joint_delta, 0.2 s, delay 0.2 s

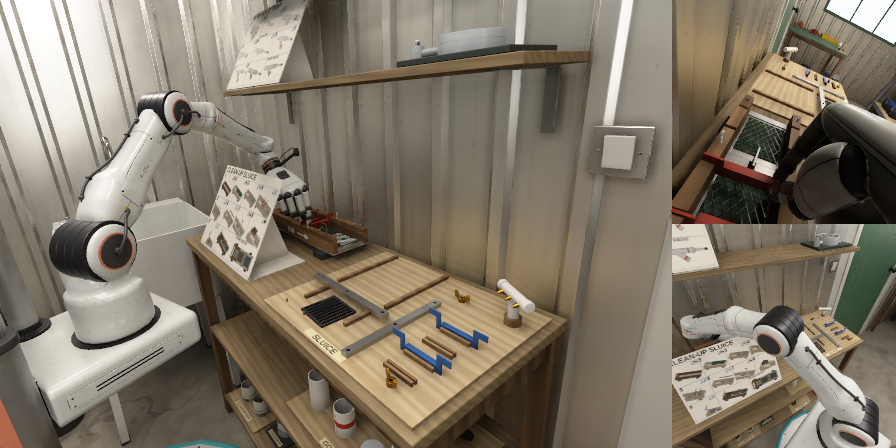R joints -14 41 75 -72 106 110, 690 -10 91, 15 -17 -97, -43 -90 9, 0, tips 22 57 176, 23 75 178, 9 64 90, -15 60 80, -31 59 73. Torso joints 478. Base. Camera -213 -814 483, 75 57 -33, 58 -81 -7

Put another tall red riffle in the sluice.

R500507505506487513501t503517494i503482493m500499500r500500500l501499501 B500500500
